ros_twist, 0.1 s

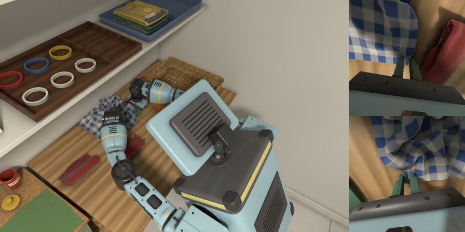R 720 -213 813, 4 1 -100, 100 -1 4, 15. L 665 25 813, 3 0 -100, -100 -1 -3, 15. Base. Camera 54 502 1867, 33 -58 -74, -82 -56 7

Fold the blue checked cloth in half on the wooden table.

right_twist: {linear: {x: 0.007, y: 0.005, z: 0.010}, angular: {x: 0.00, y: 0.00, z: 0.00}}
right_gripper: {position: 0.010}
left_twist: {linear: {x: 0.015, y: -0.006, z: 0.000}, angular: {x: 0.00, y: 0.00, z: 0.00}}
left_gripper: {position: 0.010}
cmd_vel: {linear: {x: 0.000, y: 0.000}, angular: {z: 0.00}}
